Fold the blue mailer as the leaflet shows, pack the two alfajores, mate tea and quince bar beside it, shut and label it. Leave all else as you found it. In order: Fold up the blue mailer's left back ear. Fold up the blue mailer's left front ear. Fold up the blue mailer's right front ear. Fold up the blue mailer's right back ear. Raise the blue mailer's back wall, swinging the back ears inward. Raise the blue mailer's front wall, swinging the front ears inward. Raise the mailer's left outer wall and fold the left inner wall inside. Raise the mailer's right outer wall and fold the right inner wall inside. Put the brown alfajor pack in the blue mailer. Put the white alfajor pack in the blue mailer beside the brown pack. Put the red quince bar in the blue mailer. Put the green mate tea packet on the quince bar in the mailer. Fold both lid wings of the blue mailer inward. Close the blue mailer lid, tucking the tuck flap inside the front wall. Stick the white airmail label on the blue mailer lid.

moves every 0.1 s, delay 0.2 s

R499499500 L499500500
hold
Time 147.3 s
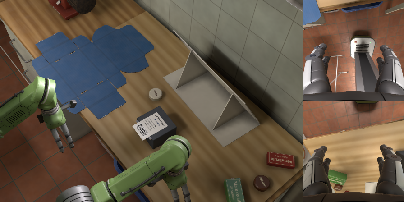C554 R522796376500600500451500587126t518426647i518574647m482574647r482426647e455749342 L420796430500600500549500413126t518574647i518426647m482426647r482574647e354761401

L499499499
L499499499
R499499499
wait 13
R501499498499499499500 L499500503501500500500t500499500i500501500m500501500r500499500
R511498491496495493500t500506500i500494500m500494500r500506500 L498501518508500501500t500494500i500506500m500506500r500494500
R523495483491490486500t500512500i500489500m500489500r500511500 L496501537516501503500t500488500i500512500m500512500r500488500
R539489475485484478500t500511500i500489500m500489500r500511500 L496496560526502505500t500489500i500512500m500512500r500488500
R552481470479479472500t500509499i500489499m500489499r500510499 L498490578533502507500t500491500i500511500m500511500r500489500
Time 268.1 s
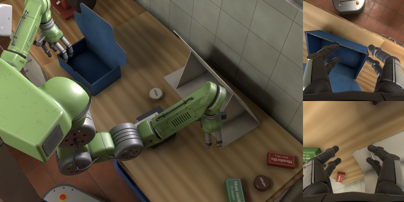C554 R561797426512599504489498599071t518456647i518543647m482543647r482457647e484762400 L408792522514599490414517549071t519544647i518456647m482457646r482543646e373753459

R544503462499515495500
R543503463498515495500
R543502463498515495500
R544502462499515495500
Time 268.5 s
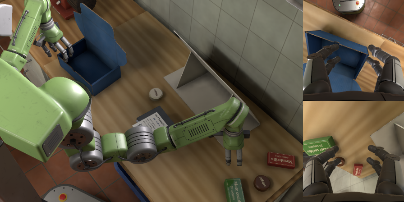C554 R580799409517599499510499599072t518456647i518544646m482544647r482457647e496761397 L408792522514599490414517549071t519544647i518456647m482457646r482543646e373753459

R544503462499515495500
R541502465499514496500
R525500478499509497500
R508498493
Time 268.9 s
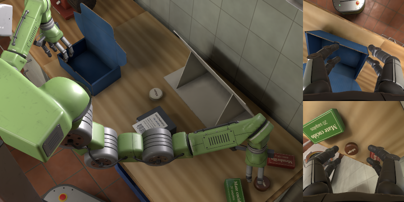C554 R599801393521598493532500595072t518456647i518544646m482544647r482457647e509756393 L408792522514599490414517549071t519544647i518456647m482457646r482543646e373753459

hold
hold
hold
hold
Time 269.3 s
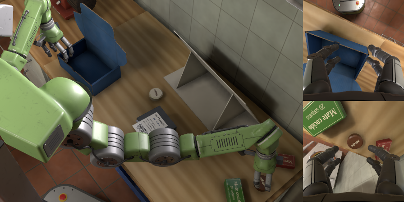C554 R604801389522597491537500593072t518456647i518544646m482544647r482457647e514753391 L408792522514599490414517549071t519544647i518456647m482457646r482543646e373753460

hold
R499499501
hold
hold
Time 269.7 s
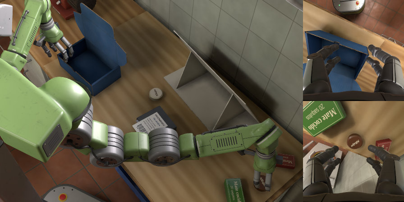C554 R604801390522597491537500593072t518456647i518544646m482544647r482457647e514753391 L408792522514599490414517549071t519544647i518456647m482457646r482543646e373753459

hold
hold
R500507500e498497501
R500516501
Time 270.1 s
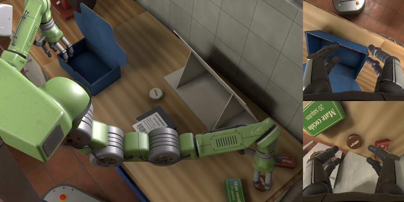C554 R604801390523597491537500593072t518456647i518544646m482544647r482457647e514753391 L408792522514599490414517549071t519544647i518456647m482457646r482543646e373753460

R500520501
R500519501
R500518501
R499519501
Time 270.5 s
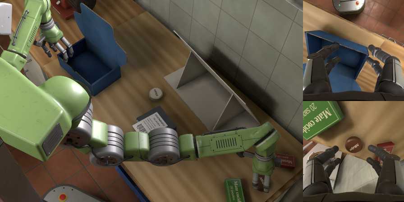C554 R604808390522597491537500593072t518456647i518544646m482544647r482457647e514754391 L408792522514599490414517549071t519544647i518456647m482457646r482543646e373753459

R498519500
R498518499
R499511499
hold
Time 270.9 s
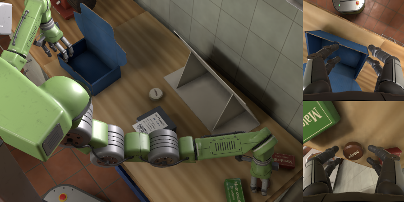C554 R605816391522597491537500593072t518456647i518544646m482544647r482457647e513757392 L408792522514599490414517549071t519544647i518456647m482457646r482543646e373753459

hold
R498499500
hold
hold
R498498499
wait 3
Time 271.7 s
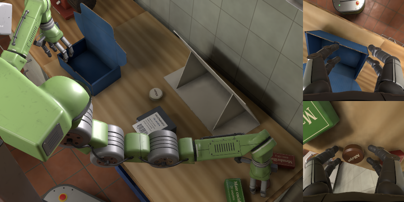C554 R605818391523597491537500593072t518456647i518544646m482544647r482457647e513758391 L408792522514599490414517549071t519544647i518456647m482457646r482543646e373753459

Rt500505500i500495500m500495500r500505500
hold
Rt500505500i500495500m500495500r500505500
Rt500505500i500495500m500495500r500505500
Rt500505500i500495500m500495500r500505500
Rt500505500i500495500m500495500r500505500
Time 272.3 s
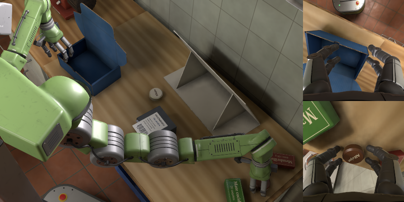C554 R605818391522597491537500593062t518461647i518539647m482539647r482461647e513758391 L408792522514599490414517549071t519544647i518456647m482457646r482543646e373753459

Rt500505500i500495500m500495500r500505500
Rt500505500i500495500m500495500r500505500
Rt500505500i500495500m500495500r500505500
Rt500505500i500495500m500499500r500501500
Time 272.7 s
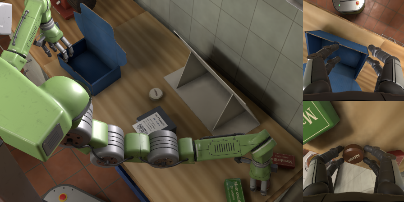C554 R605818391522597491537500593050t518468647i518533647m482533647r482467647e513758391 L408792522514599490414517549071t519544647i518456647m482457646r482543646e373753459

Rt500505500i500495500
Rt500501500i500495500
Rt500503499i500496499m500495499r500505499
Rt500506498i500492498m500489498r500511498
Rt500511497i500487496m500484496r500515496
Ri500487496r500515496
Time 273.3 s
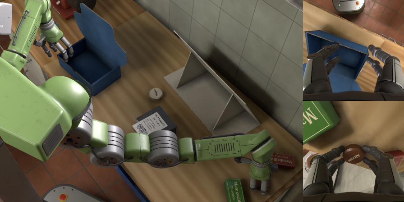C554 R605818391522597491537500593041t518472647i518529647m482532647r482468647e513758391 L408792522514599490414517549071t519544647i518456647m482457646r482543646e373753459

Rr500514497
hold
Rm500486497
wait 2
R498483500
R497468501500499499500
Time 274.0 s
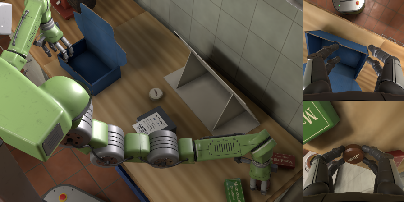C554 R605818391522597491537500593039t519473646i518528646m482531646r482470646e513758391 L408792522514599490414517549071t519544647i518456647m482457646r482543646e373753459

R492460508501496498500
R485460517501492497500
R477459526502488496500
R472460533502485495500
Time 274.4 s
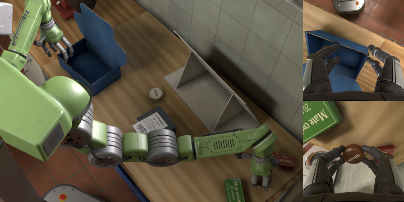C554 R603806393525597493533499594039t519473646i518528646m482531646r482470646e509756392 L408792522514599490414517549071t519544647i518456647m482457646r482543646e373753459

R469461535501484496500
R468462536501485497500
R467463536501485496500
R466466536501484495500
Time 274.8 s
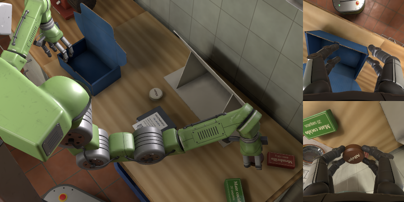C554 R593791405532595499515496599039t519473646i518528646m482531646r482470646e501757395 L408792522514599490414517549071t519544647i518456647m482457646r482543646e373753459

R464467536502484494500
R462468536502484493500
R460470536503485492500
R460471536504487493500
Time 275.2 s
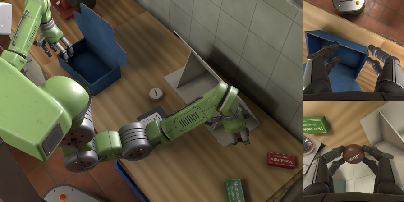C554 R579776421539592509492494599039t519473646i518528646m482531646r482470646e490757398 L408792522514599490414517549071t519544647i518456647m482457646r482543646e373753459

R459471536504489494500
R459472535504490496500
R458476535504490498500
R456479534503490501500
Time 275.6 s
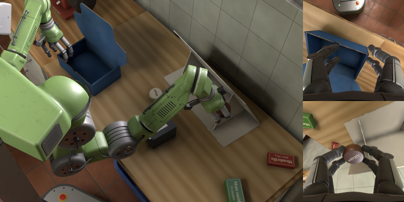C554 R561762438547586522471492595039t519473646i518528646m482531646r482470646e476757400 L408792522514599490414517549071t519544647i518456647m482457646r482543646e373753459

R452486533501492504500
R450493532500493506500
R449496531499493505500
R448497531499491504500
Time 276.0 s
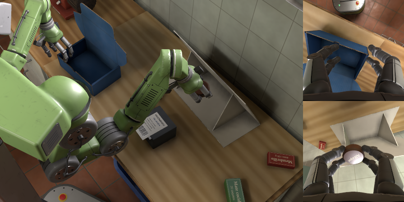C554 R541755453542586529459489591039t519473646i518528646m482531646r482470646e470755402 L408792522514599490414517549071t519544647i518456647m482457646r482543646e373753459

R448497531499489502500
R448497531499489500500
R448500531500491499500
R448504531500493500500
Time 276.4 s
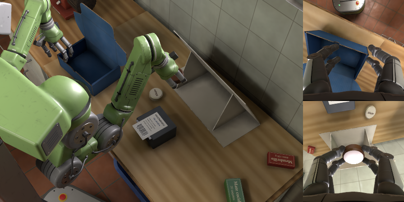C554 R520754466535588533448489585039t519473646i518528646m482531646r482470646e464756406 L408792522514599490414517549071t519544647i518456647m482457646r482543646e373753459

R448509530500494501500
R449513528500494502500
R450516528501494503500
R450517528501494504500
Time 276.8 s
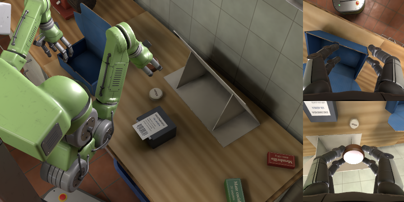C554 R501756478533587535441490580039t519473646i518528646m482531646r482470646e459757407 L408792522514599490414517549071t519544647i518456647m482457646r482543646e373753459

R450514529502495506500
R452512529502495506500
R458517528498495505500
R465525528493496504500
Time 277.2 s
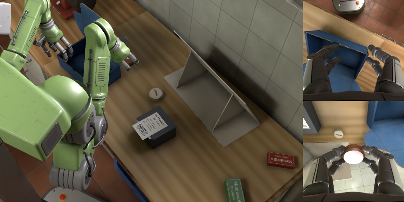C554 R479762491526589539435486575039t519473646i518528646m482531646r482470646e454759410 L408792522514599490414517549071t519544647i518456647m482457646r482543646e373753459

R472537528487497503500e494497530 Le500499501
R477544528483497502500
R478543531483498501500
R476539534486499501500
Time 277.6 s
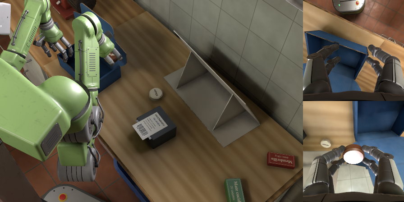C554 R462776504519594527432493573039t519473646i518528646m482531646r482470646e450757424 L407792522514599490414517549071t519544647i518456647m482457646r482543646e373753459

R475534534496500500500
R476532532504500500500
R484534520506499500500
R493537509
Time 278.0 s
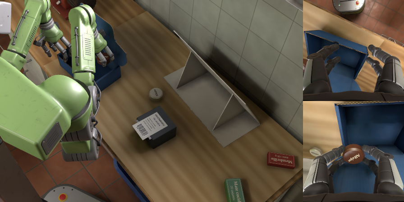C554 R453791517518598512431504572039t519473646i518528646m482531646r482470646e447755436 L408792523514599490414517549071t519544647i518456647m482457646r482543646e373753459

R500540502502500501500
R502538500
R502529499
R502517499
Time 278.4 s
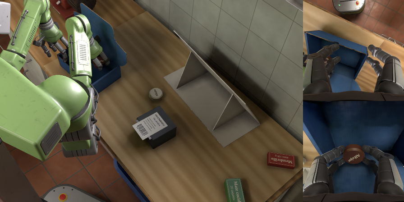C554 R448809523518597516431501572039t519473646i518528646m482531646r482470646e445764437 L407792522514599490414517549071t519544647i518456647m482457646r482543646e373752459

R501510498
R500509498
R500505498
hold
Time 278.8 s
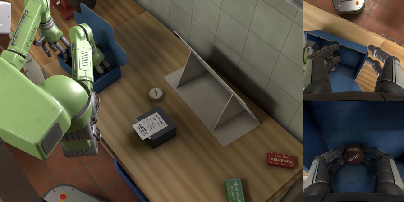C554 R448816523518597516431500572039t519473646i518528646m482531646r482470646e445766436 L407792523514598490414517549071t519544647i518456647m482457646r482543646e373752459

R501501499
hold
Rt500507498i501491498m501490498r501511498
Rt500502500i500497500m500496500r500504500
Rt500499500i500501500m500501500r500499500
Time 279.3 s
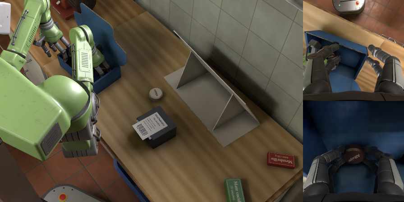C554 R448818523518597517431500572041t519472647i518529646m482532647r482468647e445766436 L407792522514598490414517549071t519544647i518456647m482457646r482543646e373752459

Rt500499500i500501500m500501500r500499500
Rt500498500i500502500m500502500r500498500
Rt500498500i500502500m500502500r500498500
R501501498t500493500i500506500m500506500r500494500
Rt500485500i500514500m500511500r500489500
Rt500480500i500519500m500512500r500489500
Rt499483499i500519500m500507500r500493500
Rt499493500i500516500m500502500
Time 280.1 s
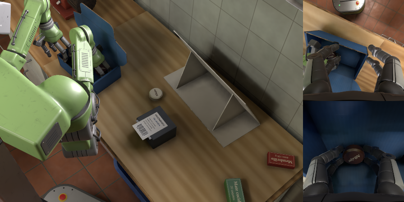C554 R448818523518597517431500572052t519465646i518533646m482538647r482463647e446766436 L407792522514598490414517549071t519544647i518456647m482457646r482543646e373752459

Rt500502500i500511500
Rt500505501i500496501m500496500r500504500
Rt500509500i500485500m500490499r500510499
Rt500511499i500478499m500485498r500515498
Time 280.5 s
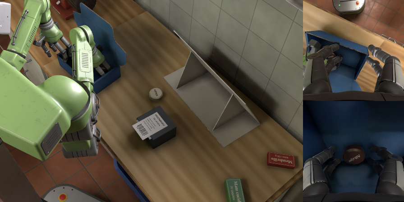C554 R448818523517597517431500572084t518451646i518550646m482545647r482456647e446766436 L407792522514598490414517549071t519544647i518456647m482457646r482543646e373752459

Rt500509499i500482499m500489499r500510499
R501498498t500504500i500493500m500498500r500502500
R501481499t500494501i500510501m500512501r500488501
R500463499t500492501i500513501m500515501r500485501
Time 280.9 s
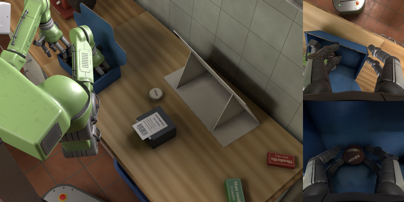C554 R448818523517597517431500572056t518463646i518534645m482533645r482468645e446766436 L407792522514598490414517549071t519544647i518456647m482457646r482543646e373752459

R500455498m500511500r500489500
R503457495i500504500m500503500r500496500 L503499496
R512466485 L516499488
R523478472r500501500 L531499479
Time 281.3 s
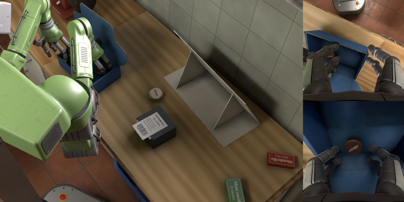C554 R448806523518597517431500572071t518457647i518543646m482545647r482455647e445762437 L407792522514598490414517549071t519544647i518456647m482457646r482543646e373752459

R533487461 L539499473
R538492456 L537499474
R539495454 L523500483
R539495453499501500500
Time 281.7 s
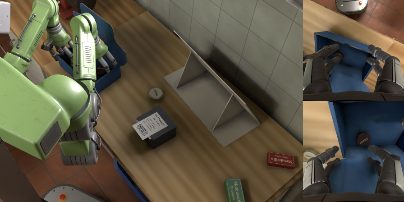C554 R457795513518597517431500572073t518456647i518544646m482545647r482455647e449761429 L418792516514599490414517549071t519544647i518456647m482457646r482543646e375753456

R539495455498508502500 L500499499
R539496457497516505500
R543497461496521507500
R548498464495524507500
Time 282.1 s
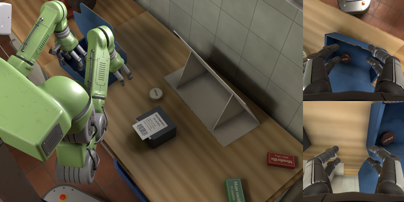C554 R476792491516597516436498577073t518456647i518544646m482545647r482455646e455762411 L424792511514599490414517549071t519544647i518456647m482457646r482543646e377753455

R551499468495525508500
R552500470496526508500
R553500471496526508500 Le502511503
R549499473496523507500
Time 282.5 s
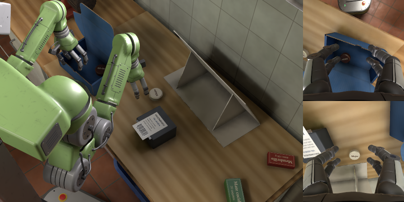C554 R493792478509599506462498593073t518456647i518544646m482545647r482455646e459757408 L424792511514598490414517549071t519544647i518456647m482457646r482543646e377753455

R530499483498514504500
R510499493499505500500
hold
R497499499500500499500
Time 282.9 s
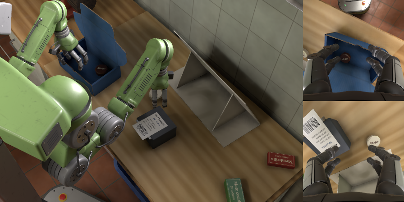C554 R512792468499600500493500600073t518456647i518544646m482545647r482455646e468753409 L424792511514599490414517549071t519544647i518456647m482457646r482543646e377756456

hold
hold
R500500500
L499500500
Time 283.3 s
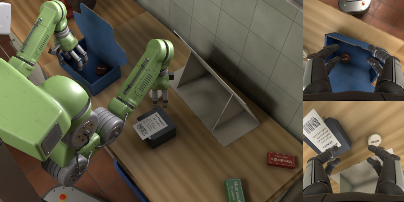C554 R512792468500600500494500600073t518456647i518544646m482545647r482455646e467753409 L424792511514599490414517549071t519544647i518456647m482457646r482543646e377756456

R500500499
hold
L499499499
hold
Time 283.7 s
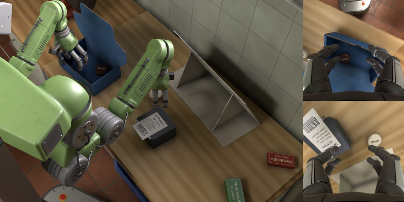C554 R512792468500600500494500600073t518456647i518544646m482545647r482455646e468753409 L424792512514599490414517549071t519544647i518456647m482457646r482543646e377756456

B501496500
B505485501
B509471502
B512463502
B511464501
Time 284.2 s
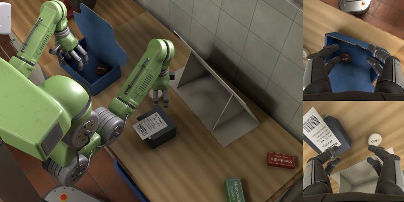C554 R514791468501600500494500600073t518456647i518544646m482545647r482455646e470753409 L425792511515598490415518549071t519544647i518456647m482457646r482543646e380756455

B508475501
hold
hold
hold
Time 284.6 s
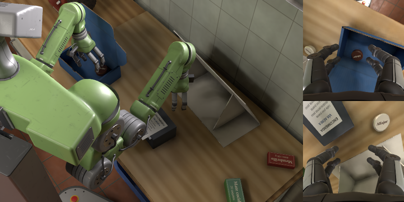C554 R532793465499600500493500600073t518456647i518544646m482545647r482455646e485753407 L443792509513599490414516548071t519544647i518456647m482457646r482543646e394756453

hold
hold
hold
hold
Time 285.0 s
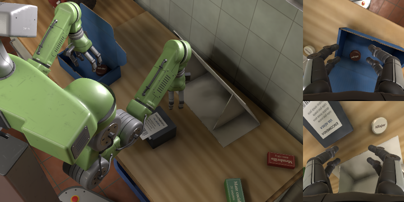C554 R526791466501600500493500600073t518456647i518544646m482545647r482455646e484753407 L438792509515598490414518548071t519544647i518456647m482457646r482543646e393756453

hold
hold
hold
R512498483500501498500 L515499484502511499500
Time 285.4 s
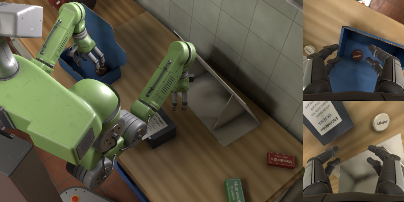C554 R530792466500600500493500600073t518456647i518544646m482545647r482455646e485753407 L441792509514599490414517548071t519544647i518456647m482457646r482543646e394756453

R530499465500503496500 L535499468504522499500
R539500456500504495500 L544499460504527499500
R539500456499504495500 L545499459504527499500
R537500457499504495500 L543499460504527498500
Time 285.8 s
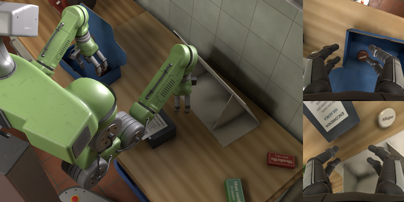C554 R535792459503600500495500600073t518456647i518544646m482545647r482455646e485754404 L447792503513599491423516562071t519544647i518456647m482457646r482543646e396757451

R536499459499503495500 L541499462504527498500
R535498459499503495500 L541499463504527498500
R535498459499504495500 L542500466504527498500e523499496
R535499458499504495500e507505497 L544504480504527498500e528496502
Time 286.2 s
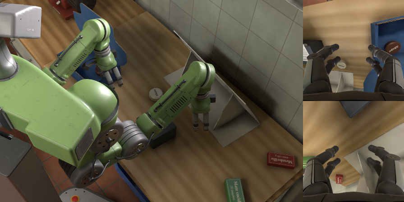C554 R552792441509600500500500600073t518456647i518544646m482545647r482455646e487758399 L466792486511599492454512588071t519544647i518456647m482457646r482543646e403758447

R537499459499503494500 L545508497504527498500
R540500465500503494500 L546511514504527498500
R542502473500504494500 L546514525504527497500
R547505483499504494500 L546515530504527497500
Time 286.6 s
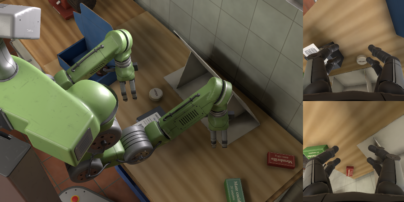C554 R568792423516599498505501600073t518456647i518544646m482545647r482455646e492760396 L485794477509599494493507600071t519544647i518456647m482457646r482543646e415758448

R550507492499504495500 L542513528504524497500
R553507496499503495500 L525507518503515497500
R553507497499503494500 L507502507502505498500
R552506497500504493500
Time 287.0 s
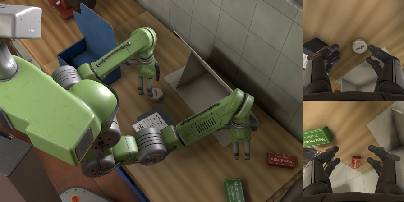C554 R591795415523597496512501599073t518456647i518544646m482545647r482455646e509761397 L507801489509599495535502594071t519544647i518456647m482457646r482543646e435756457

R551506498500504493500
R553507498500503493500
R550507499500503494500
R531504500
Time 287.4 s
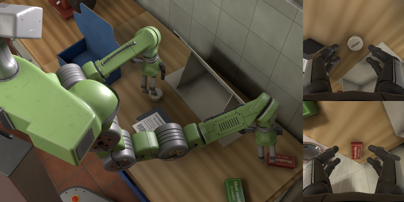C554 R612798413529596494517501599073t518456647i518544646m482545647r482455646e521758399 L508801489510599496536500593071t519544647i518456647m482457646r482543646e434756457

R510500501
R499499501500500498500
Re499507501
hold
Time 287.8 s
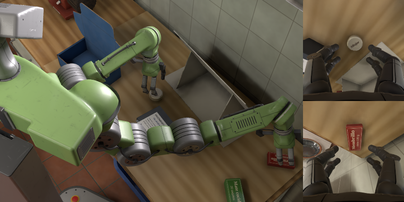C554 R626800412532594493519500598073t518456647i518544646m482545647r482455646e531753399 L508801490510599496536500593071t519544647i518456647m482457646r482543646e434756457

R498499501
Re499494501 L500501500
L499508501
L497514501
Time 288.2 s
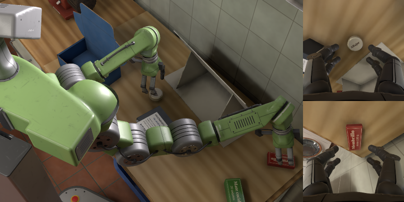C554 R626800413534594493519500598073t518456647i518544646m482545647r482455646e530754400 L508801490510599496536500593071t519544647i518456647m482457646r482543646e434756457

L496519500
L497518501
L498520500
L498520500
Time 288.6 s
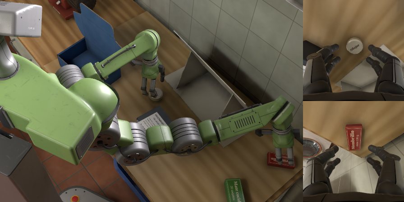C554 R626800413534594493519500598073t518456647i518544646m482545647r482455646e530753400 L507806490510599496536500593071t519544647i518456647m482457646r482543646e433758457

L499520499
L499518499
L498510499
hold
